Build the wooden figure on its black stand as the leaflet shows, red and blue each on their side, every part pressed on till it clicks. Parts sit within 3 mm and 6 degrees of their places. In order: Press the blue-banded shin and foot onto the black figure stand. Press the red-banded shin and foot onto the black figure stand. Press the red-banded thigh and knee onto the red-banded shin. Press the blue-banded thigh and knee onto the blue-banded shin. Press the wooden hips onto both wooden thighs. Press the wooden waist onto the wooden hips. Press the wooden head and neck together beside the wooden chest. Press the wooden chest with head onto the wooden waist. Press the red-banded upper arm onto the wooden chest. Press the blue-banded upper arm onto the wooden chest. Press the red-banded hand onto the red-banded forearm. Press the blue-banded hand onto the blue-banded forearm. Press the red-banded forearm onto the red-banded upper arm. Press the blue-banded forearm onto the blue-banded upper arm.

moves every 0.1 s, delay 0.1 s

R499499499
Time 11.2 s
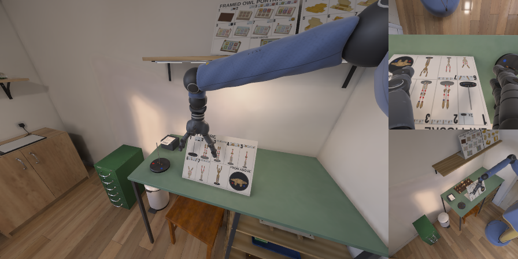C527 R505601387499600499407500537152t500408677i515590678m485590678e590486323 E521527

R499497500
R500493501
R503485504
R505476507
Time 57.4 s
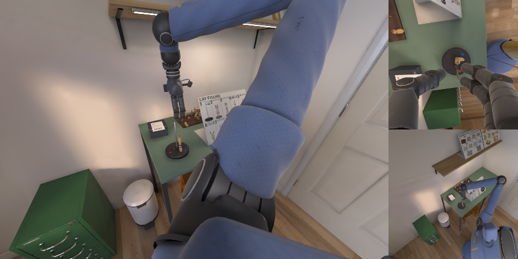C533 R481570402505600503515502401028t500474677i515525678m485525678e578461361 E428532

R501491512504537501500
R500494517505536501500
R499498522505535501500
R498501526505534501500
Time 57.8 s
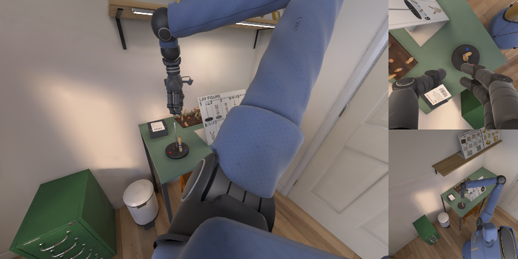C533 R481568408506600506469508405028t500474677i515525678m485525678e577462362 E428532

R498504531504532502500
R497507534505531502500e484501512
R497509537505529502500e481500512
R496510538505528502500e482506518
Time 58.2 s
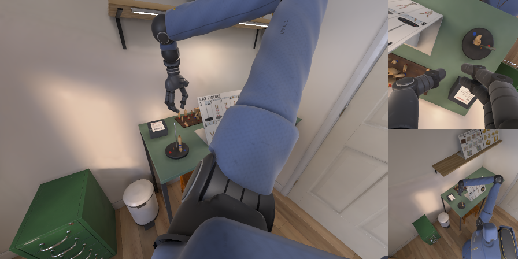C533 R480571424508599509426512434028t500474677i515525678m485525678e570463368 E428532

R495513541504526502500e483511522
R495515543505525502500e476500515
R495516544505524503500e475501514
R495515543505523503500
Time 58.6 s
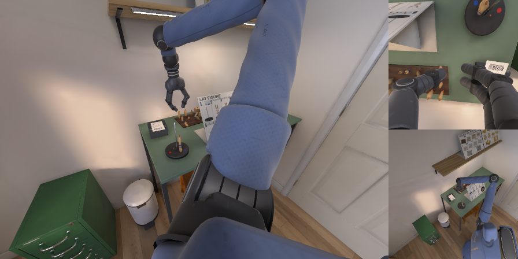C533 R478577440509599511408513463028t500474677i515525678m485525678e563464374 E428532

R495517544505522503500
R495518546505522503500
R495519547504521503500
R494518545504521503500
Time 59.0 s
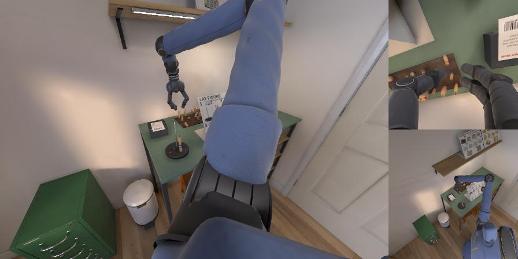C533 R476586462509599513400510499028t500474677i515525678m485525678e553472386 E428532

R494518545505521503500
R494518545505521503500e477524525
R495518545505521503500
R495517543505520503500
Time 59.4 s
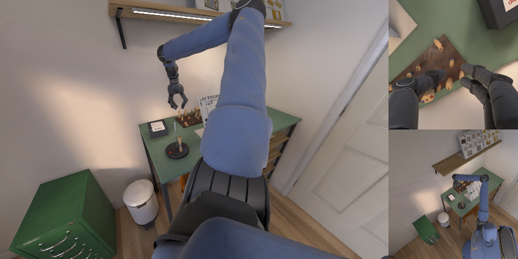C533 R474593479510598515404506527028t500474677i515525678m485525678e547479394 E428532

R496516537505517503500
R497514529504513502500
R497511517503508502500
R498508508502504501500
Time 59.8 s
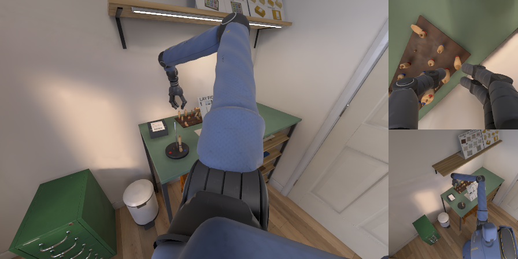C533 R473601494511598517413502548028t500474677i515525678m485525678e539487401 E428532

R500503502
R500499500
hold
hold
hold
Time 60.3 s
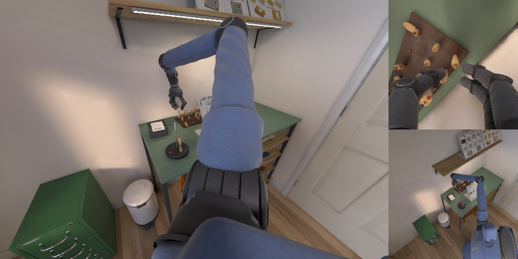C533 R472603496511598518413500550028t500474677i515525678m485525678e538490403 E428532

hold
hold
R500497497
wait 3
R501501499
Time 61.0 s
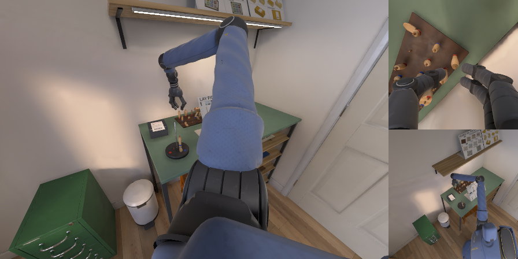C533 R472602495511598518413500550028t500474677i515525678m485525678e538490403 E428532

R501504499
R501510498
R501515498
R501517498
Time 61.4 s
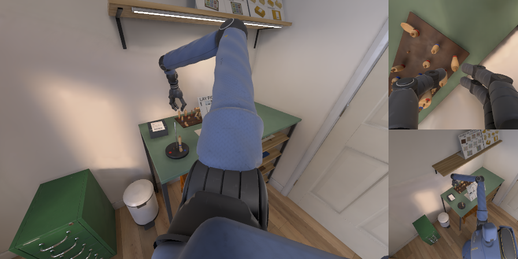C533 R472607495511598518413500550028t500474677i515525678m485525678e538492404 E428532

R501516498
R501511498500500501500
R501507498
hold
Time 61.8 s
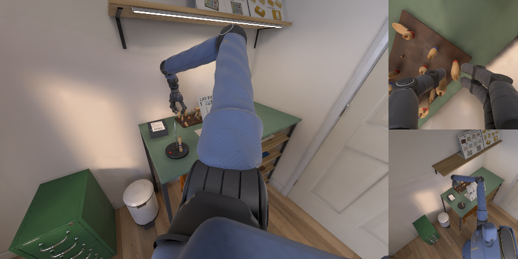C533 R472613495510598518413500550028t500474677i515525678m485525678e539495406 E428532

hold
hold
R500499498t500509500i500491500m500492500
Rt500502500i500499500m500499500
Rt500506498i500495499m500495499
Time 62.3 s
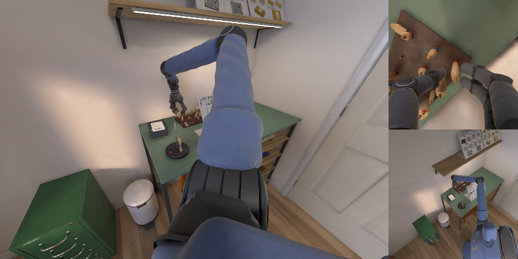C533 R472613495510598518413500550022t500478677i515522678m485522678e539496406 E428532

Rt500506500i500494500m500495500
Rt500505500i500495500m500495500
Ri500496500m500496500
Rt500503500i500496500m500495500
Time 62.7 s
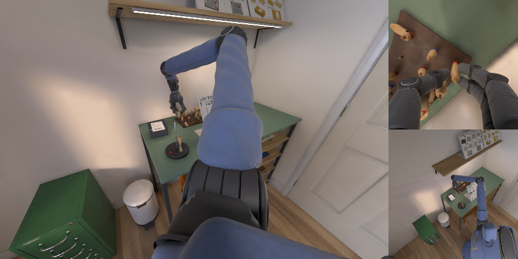C533 R472613495510598518413500550012t500483677i515517678m485517678e539496406 E428532

Rt500505498i500496499m500497499
Rt500510496i500493497m500494497
Rt500514494i500490496m500491496
hold
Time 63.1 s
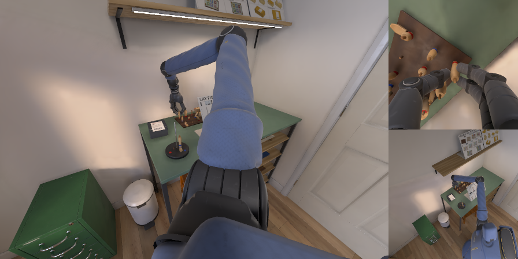C533 R472613495510598518413500550008t500485676i515515678m485515677e539496406 E428532

Ri500490496
Rt500509496i500492497m500494498
R501493499t500507497m500495498
R501486498
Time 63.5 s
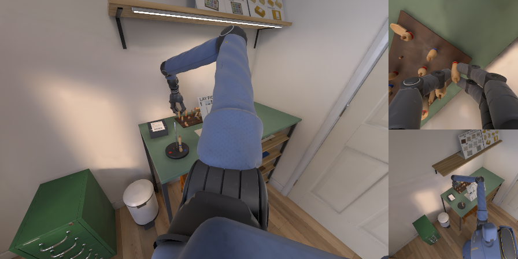C533 R472613495510598518413500550007t500486676i515515678m485515677e539496406 E428532

R502475495t500508497e496489495
R505468490
R510468481
R516474472e521486487
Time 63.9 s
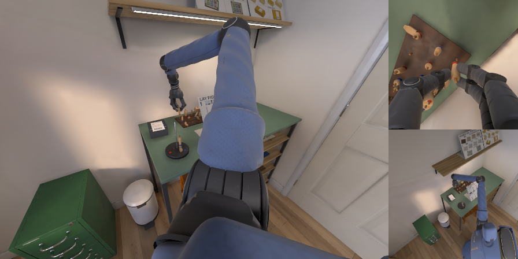C533 R474602491510598518413500550007t500486676i515515678m485515677e543488401 E428532

R522485462499500500500e522476479
R525493456t500511496i500490497m500493498e522471474
R524503458498500500500t500512495i500489496m500492497e524483480
R519510466498500501500e523498491
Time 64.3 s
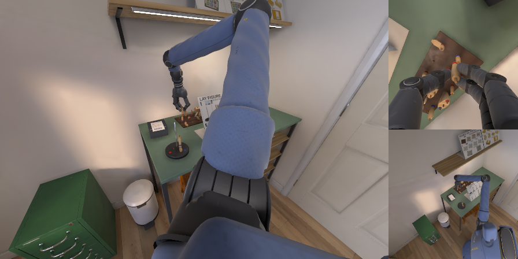C533 R483598475510598518413499550006t500486676i515515678m485515677e554478391 E428532

R513514479
R506512490
R502507496
R500501497
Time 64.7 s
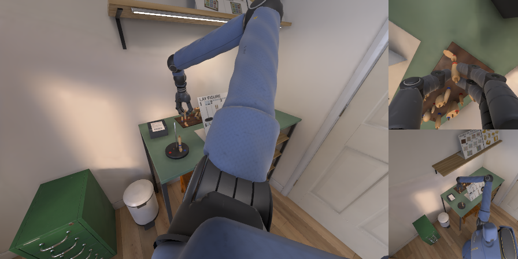C533 R486604470509598516413500550006t500486676i515515678m485514677e558479390 E428532

hold
hold
R503499498499500503500
R504501498497500505500
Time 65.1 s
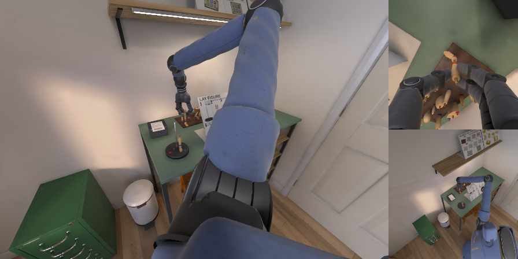C533 R486604469508598516413499550006t500486676i515515678m485514677e560480390 E428532

R503502498
R501502499
R499502498
R500502498
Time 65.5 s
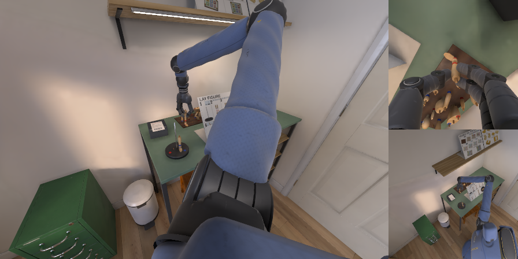C533 R487606469505599514414497550006t500486676i515515678m485514677e562481390 E428532

R501503498
R501503499
hold
hold
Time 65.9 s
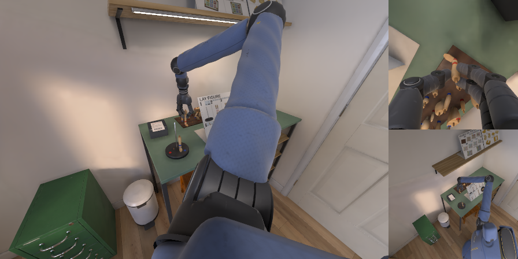C533 R487608469505599514414497550006t500486676i515515678m485514677e562482390 E428532

hold
R501501499t500513494i500487494m500492497
R501504499i500486494m500491497
R501506499t500514494
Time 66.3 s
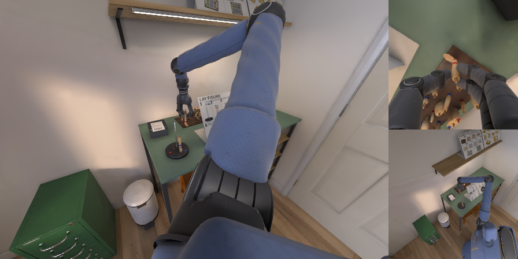C533 R487608469505599514414497550006t500486676i515515678m485514677e562483391 E428532

R501506498t500514494i500485494m500490497
R501507498t500515494
R501507499
R501507499
hold
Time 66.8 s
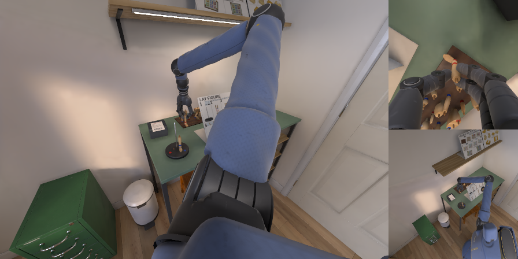C533 R487609470504599514414497550005t500487675i515515677m485513677e562484392 E428532

R501505498t500514494
R501502498
R501500498
R501497498
R501492498
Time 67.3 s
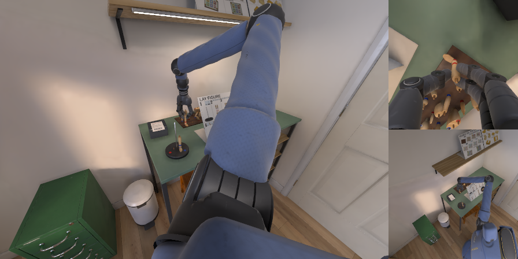C533 R487609469505599514414497550005t500486676i515515677m485513677e562483391 E428532

R501487498
R501485498t500511495i500488495m500494497
R501487498m500494498
R500492499
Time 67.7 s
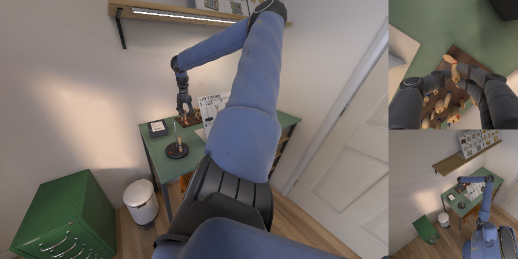C533 R487605469505599514414497550005t500486676i515515677m485513677e562482390 E428532

hold
hold
Rt500509496i500490496m500496498
R501498498t500509497
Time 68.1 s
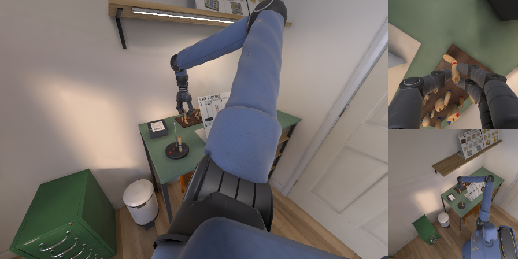C533 R487604469505599514414497550005t500486676i515515677m485514678e562481389 E428532

R501496498t500508497
R500492497
R499486494
R498478487500501500500i500491497
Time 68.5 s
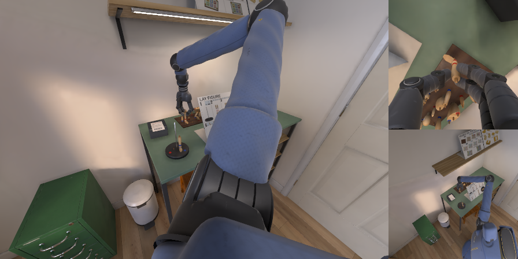C533 R486602469505599514414497550006t500486676i515515678m485514677e562480389 E428532

R496470480500502501500t500508497m500497499e502486488
R493463470500503501500
R490459460500503500500
R488458456500504500500t500509496i500490496m500496498
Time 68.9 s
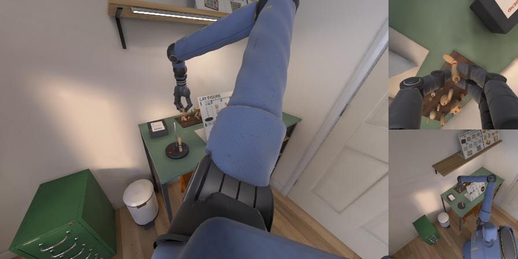C533 R483588457505599514415496553006t500486676i515515678m485514677e565472381 E428532

R487460453499504500500t500510496i500489496m500494498
R487464451499504501500t500511495i500487495
R486468448499505501500m500493498e504485483
R485477445499505500500e502487486
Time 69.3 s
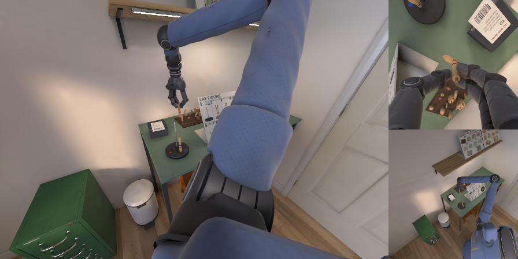C533 R478574440505599514418495558006t500486676i515515678m485514677e567466374 E428532

R484488441499505500500e501492491
R484501441499506500500e502500498
R484512443499506501500e500505505
R485523446499505501500e497509512
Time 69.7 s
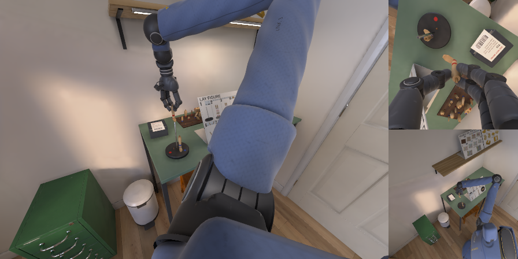C533 R470572414506599515424495565005t500486676i515515678m485513678e567461369 E428532

R486530448499504501500e494512517
R487534451499504501500e490514520
R490535455498504501500
R494531463499504501500
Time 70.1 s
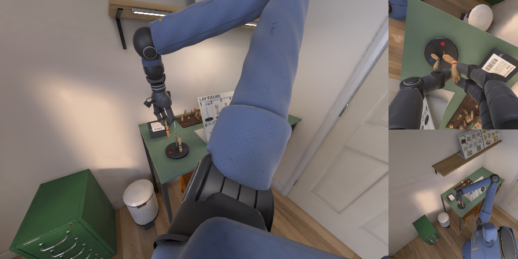C533 R465586394507599514428495569005t500486676i515515678m485513678e563465376 E428532

R499526474499503501500
R506520488499502501500
R513516502
R519514511
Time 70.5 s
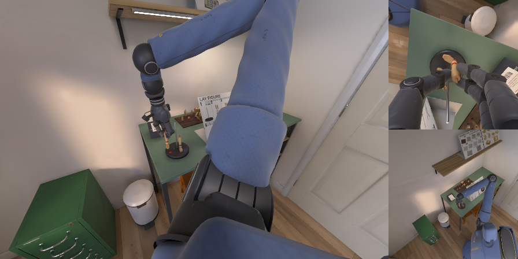C533 R467596389506599514431495572005t500486676i515515678m485513678e563470380 E428532

R519513515
R512511510
R505509504
hold
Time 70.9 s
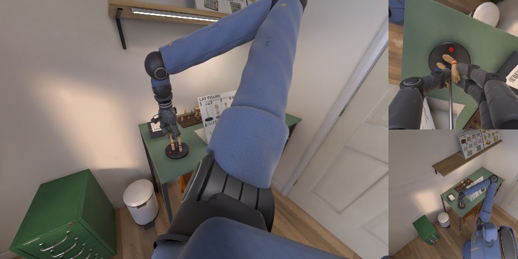C533 R472601394506599513430495572005t500486676i515515678m485513678e568474381 E428532

hold
R501498498
hold
hold
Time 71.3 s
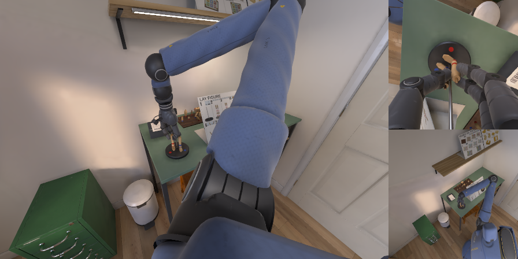C533 R472602394506599513430495572005t500486676i515515678m485513678e568475382 E428532

R502501500500502500500
R503504500499503500500
R502505499
R501505499
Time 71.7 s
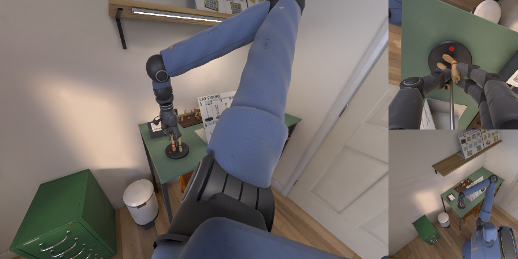C533 R473603394506599512432495574005t500486676i515515678m485513678e568476383 E428532

R501504499
R500504498
R500502498
Rt500507497i500491496m500497498
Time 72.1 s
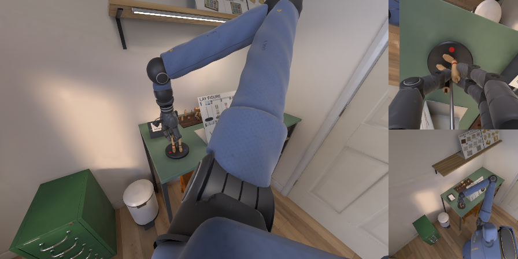C533 R473605394506599512432495574005t500486676i515515678m485513678e568477384 E428532

hold
hold
R501502498
R501505499t500509496i500489496m500495498
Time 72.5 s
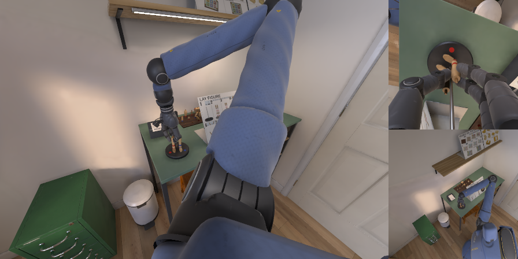C533 R473606394506599512432495574006t500486676i515515677m485514677e567477384 E428532

R500506499t500510496i500488496m500494498
R500506499t500511496i500487496m500493498
R501507499t500514494i500485494m500491497
R501506499t500516493i500483493m500490497
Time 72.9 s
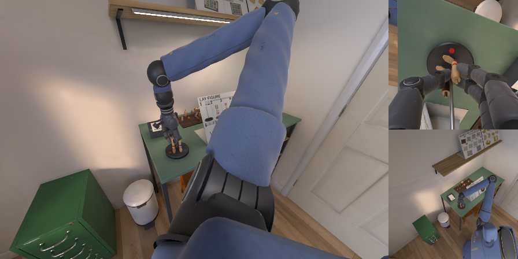C533 R473608394506599512432495574004t500487676i515515677m485512676e567479386 E428532

Rt500516493
Rm500493497
Rt500514494i500484494m500494498
hold
Rt500513495i500485494m500495498
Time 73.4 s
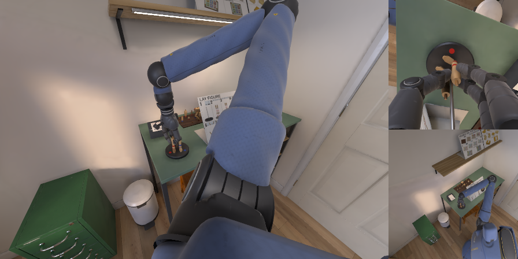C533 R473608394506599512432495574004t500487675i515514677m485511677e567479386 E428532

hold
R501500499t500512495
R501498499i500486494e501498498
R500496499i500487495m500495498
R500495498
Rt500507497i500489496m500499500
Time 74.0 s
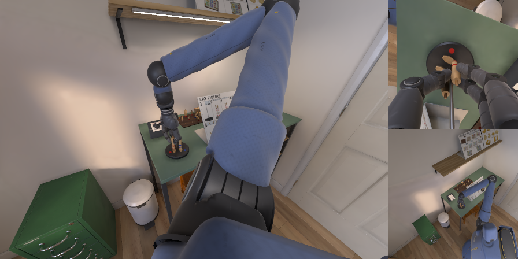C533 R473608394506599512432495574004t500487676i515515677m485512677e567477385 E428532

hold
hold
Ri500490496
R500497499
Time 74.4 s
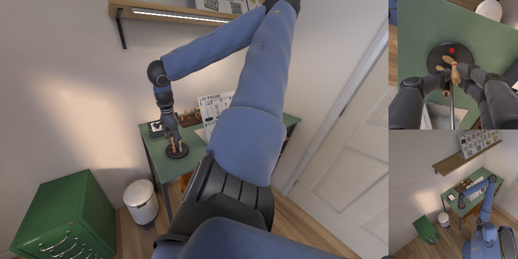C533 R473607394506599512432495574005t500486676i515515677m485512677e567477384 E428532

R501492499
R501488499
R501488498
R500492498
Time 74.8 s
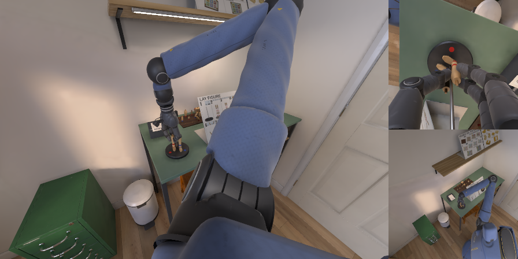C533 R473604394506599512432495574005t500486676i515515677m485512677e568475382 E428532

R500498499
R500501499
R501501499
hold
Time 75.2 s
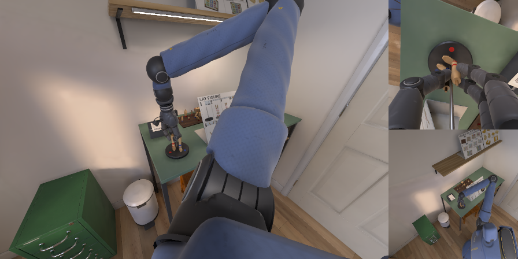C533 R473604394506599512432495574005t500486676i515515677m485512677e568475383 E428532

hold
R500500498500502501500
R500501498500503501500
R500503498500502501500
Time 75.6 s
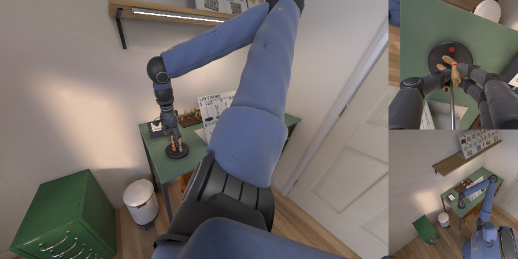C533 R473604394506599512434495575005t500486676i515515677m485512677e568476383 E428532

R500504498
R500504498
R500504499
hold
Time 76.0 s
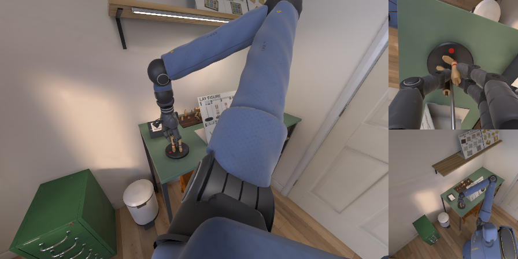C533 R473606394506599512435495575005t500486676i515515677m485512677e568477384 E428532

hold
R501498498
hold
hold
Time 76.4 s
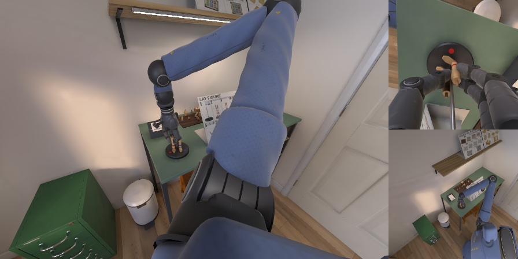C533 R473607394505599512434495575005t500486676i515515677m485512677e568478384 E428532

hold
R500503499
R500506499
R501507499
R501507498t500508497i500489496m500498499
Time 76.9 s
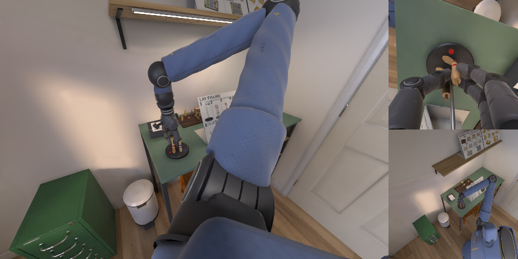C533 R473609394505599512434495575004t500487676i515514677m485512677e567479386 E428532

R501506498t500509497i500489496m500496499
R501505499t500512495i500491497m500492496
R501504499i500491497
Ri500492498
